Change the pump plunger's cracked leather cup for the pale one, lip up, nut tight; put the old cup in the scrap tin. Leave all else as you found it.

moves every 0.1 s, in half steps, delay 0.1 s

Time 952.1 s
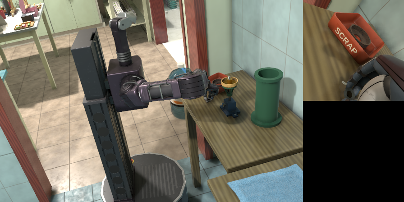C531 R537710571499600500569500572012t513526604i520551605m506550605r492534553l482533548e511641492

Ri499490497r500500498l500500498
Rt500511497i499493498m499495498r500500498l500500498
Rr500500498
R500492502r500500498l500501498
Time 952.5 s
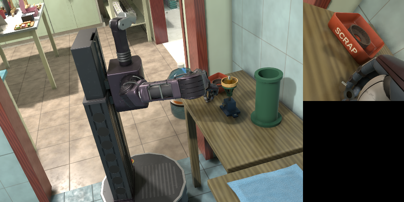C531 R537710571499600500569500572012t513525604i520550605m505549605r492533551l482533545e511641492

R500480502r500501498
R502458498
R505434495e473452493
R510412488
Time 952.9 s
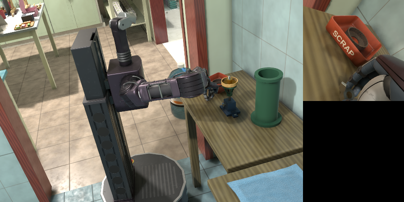C531 R537706571499600500569500572012t513525604i520550605m505549605r492534548l482534543e510639491

R514398480t501512496r500501499l500501499
R519392475
R521390473
R521392475500502500500
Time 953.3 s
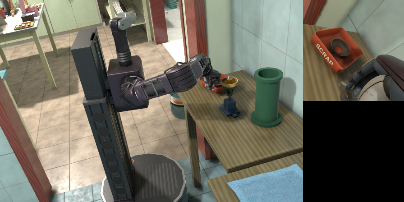C531 R540687567500600500569500572012t513525604i520550605m505549605r492535548l482535543e502629488

R520394477r499501499e473474493
R523404474e478478496
R529420464t501513496
R536444456t501515496i499492498m500494498
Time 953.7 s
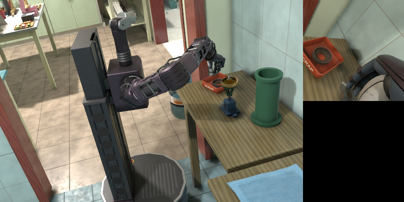C531 R545666562500600501570500571012t513525604i520550605m505549605r491536547l482535542e497624486

R541466450
R539486452498502500500i499492497
R536498456i499491497m500493497
R531508465t501516495
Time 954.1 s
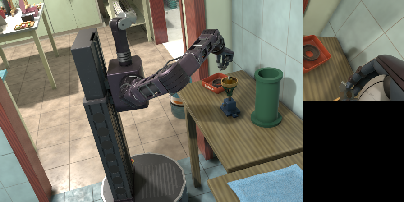C531 R553658552500600500570500571012t513526604i520551606m505549605r491536547l482535542e496626484

R520518477i498491497
R510524488
R503522496
R500514500
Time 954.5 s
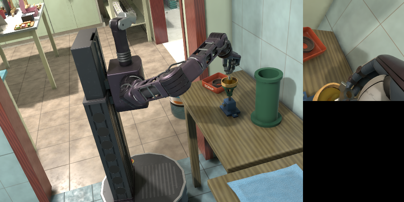C531 R558661546499600500570500571012t513525604i520550606m505549605r491536547l482535542e497629482

hold
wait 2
R498500502
hold
R500504502e496496499
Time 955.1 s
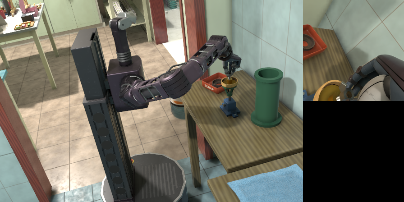C531 R558663546500600500571500571012t513525604i520550606m505549605r491536547l482535542e497630482

R500506502
R497508504
R498508502
R500510502
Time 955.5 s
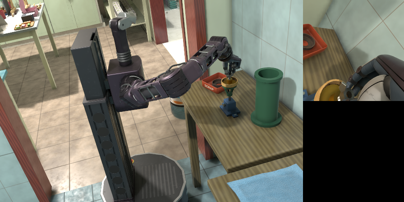C531 R558664546500600500571500571012t513525604i520550606m505549605r491536547l482535542e497630482

R500510502
R500510502
R500508502
R500508502
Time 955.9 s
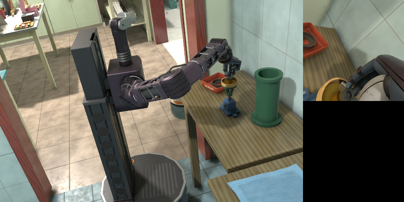C531 R558666546500600500571500571012t513525604i520550606m505549605r491536547l482535542e497631481

R500498502t502517494
hold
hold
hold
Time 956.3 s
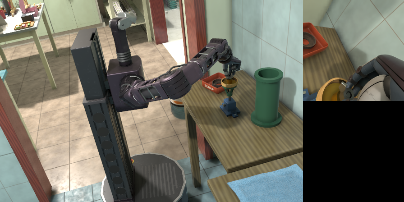C531 R558666546500600500571500571012t513525604i520550606m505549605r491536547l482535542e497631481

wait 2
R500500502500526500500
R500500502500554500500
R500500502500568500500
R500500502500566500500e488458522
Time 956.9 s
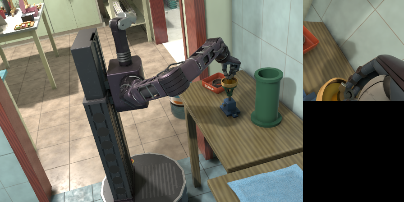C531 R558666546500600500585500553012t512525604i520550605m505549605r491536547l482535542e496628482

R500500502500544500500t503512497i499494498m499495498
R500500502500520500500
hold
Rt504513496
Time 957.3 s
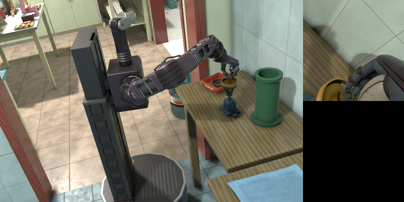C531 R558666546500600500596500529012t511525604i520550605m505549605r491536547l482535542e494623485

Rt504515495i499493497
R500498502t502507498i499497499m500497499
Rt500499500i499500500m500499500
Rt500498500i500502500m500502500
R500498502t500496500i500504500m500504500
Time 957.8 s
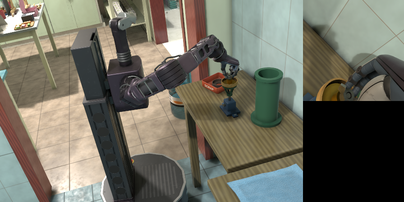C531 R558666546500600500596500530014t511523604i520551606m505550606r491536547l482535542e494623485

Rt500491500i500512500m500513500r500500501l500500501
Rt501479500i500523500m500523500r501497503l500498504
Rt501479500i500524500m500524500r500498505l500499503
Rt501486500r500499503l501499505
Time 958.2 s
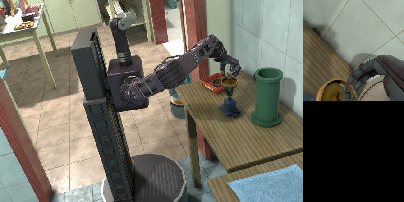C531 R558666546500600500596500529045t512510605i520567606m505567606r492534549l482534545e494623485

Rr500500502l501499503
Rr500501503l501499503
Rl500499502
R499500504r500501503
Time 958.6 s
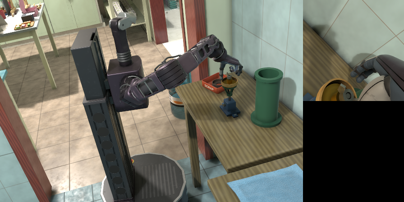C531 R558666546500600500596500529066t512500605i520579605m505578606r492534553l482533549e494623485

R503500507m501500500r500500502l500500501
R506500509
R512502514r500499501
R517504519
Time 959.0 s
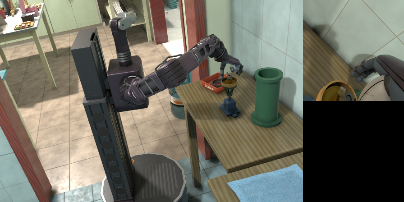C531 R559666547500600500596500529066t512500605i520579605m506578606r492534555l482533550e495622486

R519504522
R518502524
R516500523
R517500521
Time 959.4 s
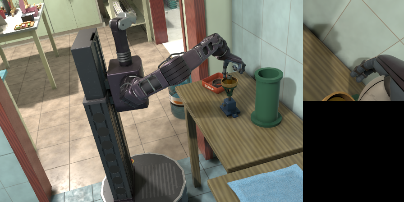C531 R563667551499600500596500530066t512500605i520579605m506578606r492534556l482533550e499622490

R524500516
R531500510
R537500498
R533500486t501505501
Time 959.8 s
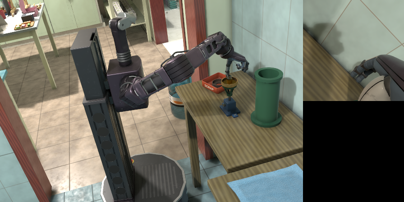C531 R567667554499600500596501530071t512495604i520579605m506578606r492534556l482533550e502623494

R523500474t500507501e499504494
R513500464t496509501
R499502461t494508501
R484502465t492506501
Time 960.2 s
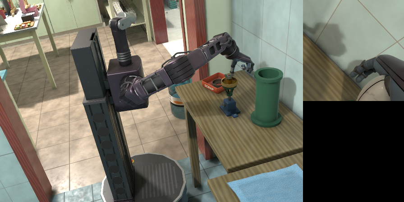C531 R571667549500600500596500529066t518500605i520579605m506578606r492534556l482533550e503624493

R470502474t491503500
R462502485t492500499
R461500503t494496499
R464500518t497493499
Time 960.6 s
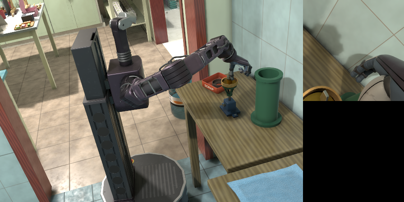C531 R566667544500600500596500529057t510508605i520579605m506578606r492534556l482533550e499625488

R474498532t500492499
R485498538t503491499
R499498540t505491499
R511498539t508494500
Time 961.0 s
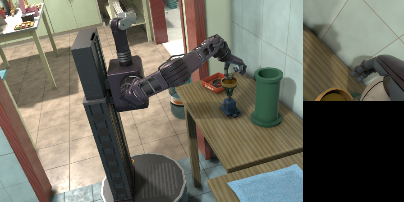C531 R563667549499600500596500530065t504501604i520579605m506578606r492534556l482533550e498623488

R525498529t510497501
R534498516t511500501e518498526
R538500501t510503501
R535500488t507506501
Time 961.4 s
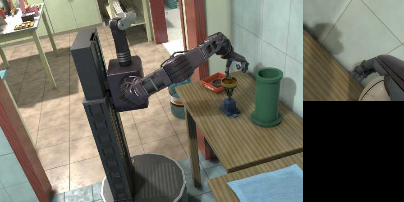C531 R567667553499600500595501530073t512493603i520579605m506578606r492534556l482533550e502623494

R527502476t504507501
R514502466t500508501
R501502462t496508501
R486504463t494506501
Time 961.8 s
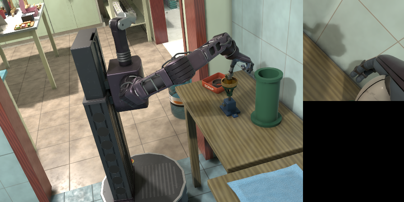C531 R571667549499600501596500529067t525499604i520579605m506578606r492534556l482533550e503624493

R477504471t491502501
R473506481t488497501
R475506490t485489500
R479508494t483482500
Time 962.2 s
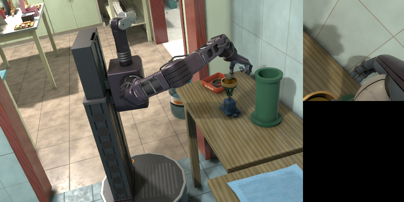C531 R568667546500600501596500529048t526518604i520579605m506578606r492534556l482533550e500625488

Rt482476499
R487508492t479471497
Rt481467496
Rt487471493
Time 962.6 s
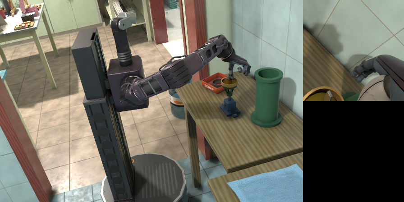C531 R566667545499600500596501529061t507505605i520579605m506578606r492534556l482533550e499625487

Rt497486496
Rt509505502
R499500504t512512505
R499500506t510512504
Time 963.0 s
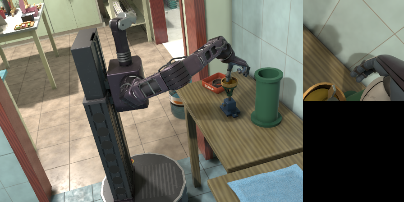C531 R565668544500600500596500529076t505490602i520579605m506578606r492534556l482533550e498625487

Rt506508502
Rt507508502
Rt508509502
Rt508509502
Rt509510502
R503500505t510511502
R506500499t511512502
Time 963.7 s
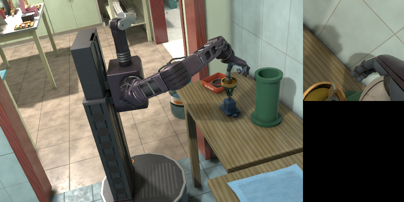C531 R565668544500600500595500530070t508496603i520579605m506578606r492534556l482533550e498625487

R513500498e502498502
R519500505t510512501e508494512
R520500514t508512501
R508502514t502503500
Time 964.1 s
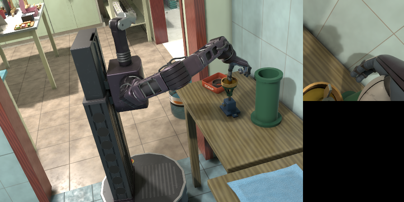C531 R567667544499600501595500530062t516504605i520579605m506578606r492534556l482533550e499625487

R495498507t499499500
R483498503t499497500
R479498502t499495500
R475500506t499491500
